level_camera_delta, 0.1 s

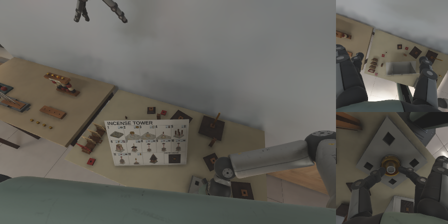R 179 783 49, 0 100 -3, -91 -1 -41, 28, tips 0 -24 143, 23 96 135, 0 22 146, -23 99 132. L -243 229 599, 4 94 34, 100 0 -10, 126, tips 0 76 145, 23 -101 131, 0 -74 147, -23 -101 131. Base. Camera 848, 0 82 57, 100 0 0

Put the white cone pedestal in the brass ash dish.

R501501501500500500514t500491503i500503498m500504502r500503498 L501500500t500500500i500498498r500498498 B500500500
